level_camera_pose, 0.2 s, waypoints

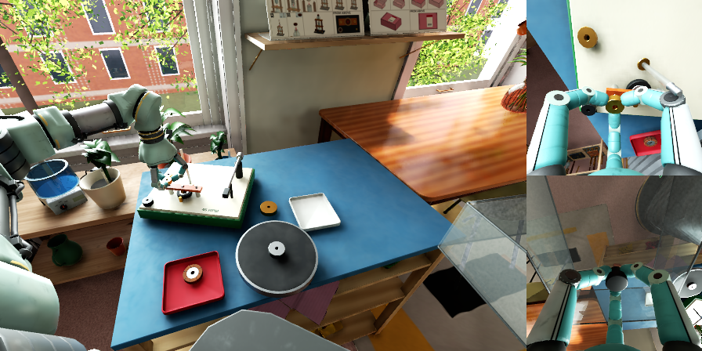R 455 231 119, 0 100 0, -91 0 41, 15, tips 0 -13 144, 14 10 144, -13 10 145. L -285 444 529, 0 100 0, 89 0 46, 20, tips 0 19 132, 15 -8 132, -16 -9 132. Base. Head 24 38. Camera 533, 0 62 79, 100 0 0
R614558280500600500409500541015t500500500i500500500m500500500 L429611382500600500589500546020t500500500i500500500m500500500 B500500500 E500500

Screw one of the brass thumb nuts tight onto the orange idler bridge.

R614557280500600500409500541041t503528480i454476437m545477447 L429613382500600500589500546005t500495497i492504495m508504495
